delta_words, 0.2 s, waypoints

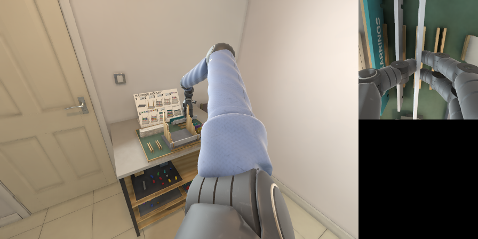R 68 579 1079, -3 100 6, 45 7 -89, 0, tips 0 -12 175, 15 10 177, -15 10 177. Base. Head -62 28. Camera 653, 0 48 88, 100 0 0

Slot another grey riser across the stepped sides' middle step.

R up 45 near 4 tipaway 0 open 1t500525486i500480490m500480490 E500500
